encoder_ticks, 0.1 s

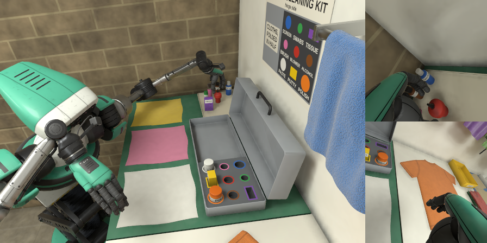R joints 122 40 -58 121 -103 112 -108, 488 -92 173, 0 0 -100, 100 0 0, 96, tips 15 -12 123, 21 106 124, 4 106 125, -13 107 122, -28 104 102. L joints 136 103 -84 83 49 -96 53, 374 753 89, 0 0 -100, -10 -100 0, 54, tips 15 -12 125, 23 -81 125, 7 -81 126, -10 -40 66, -21 -39 60. Torso joints 66. Base. Camera 967 -340 707, -52 66 -55, 82 56 -10
3435,2505,1392,3423,880,3319,820,96,15,-12,123,21,106,124,4,106,125,-13,107,122,-28,104,102,3594,3219,1088,2994,2601,954,2649,54,15,-12,125,23,-81,125,7,-81,126,-10,-40,66,-21,-39,60,66,0,0,2048

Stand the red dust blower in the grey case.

3435,2505,1392,3423,880,3319,820,96,15,-12,123,21,106,124,4,106,125,-13,107,122,-28,104,102,3581,3235,1069,3008,2611,979,2668,54,15,-13,125,23,-81,125,7,-81,126,-10,-40,65,-21,-39,60,66,0,0,2048
